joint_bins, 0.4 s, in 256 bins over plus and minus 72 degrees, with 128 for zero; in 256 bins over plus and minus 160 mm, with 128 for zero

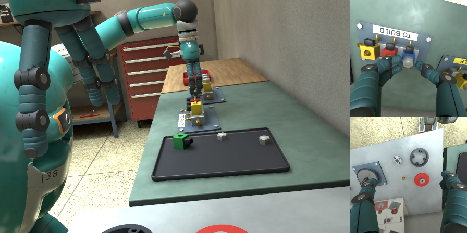R joints 17 134 29 101 -47 94 122, 408 -328 238, 0 0 -100, 0 100 0, 126, tips 0 -75 146, 12 74 147, -12 74 147. L joints 113 102 -76 115 -73 91 145, 432 368 95, 0 0 -100, -28 96 0, 27, tips 0 23 145, 12 -22 146, -12 -22 146. Torso joints 386. Base. Camera 574 -616 317, -20 93 -30, 98 17 -13

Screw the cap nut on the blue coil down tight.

128 128 128 128 128 128 128 255 128 128 128 128 128 128 128 128 128 127 128 128 128 128 128 142 52 128 126 128 128 129 128 128 129 128 128 128 128 128
